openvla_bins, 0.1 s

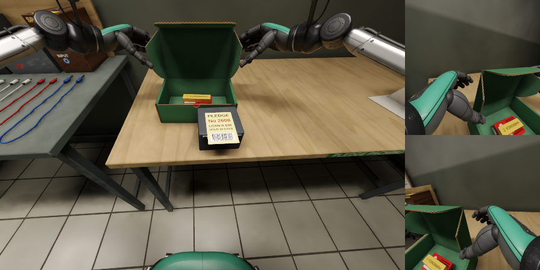R 123 -266 432, -79 29 54, -5 -91 42, 87, tips 14 -4 125, 21 97 126, 4 97 125, -13 98 122, -27 95 107. L -161 -263 436, 78 32 54, -7 90 -42, 86, tips 14 4 125, 21 -97 126, 4 -98 125, -13 -97 122, -28 -97 106. Base. Head 0 30. Camera 335, 0 -65 -76

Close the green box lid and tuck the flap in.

130 126 126 136 134 119 235 128 128 128 128 128 128 128 128 128 128 128 128 128 128 128 125 126 126 136 121 136 231 128 128 128 128 128 128 128 128 128 128 128 128 128 128 128 128 128 128 128 128
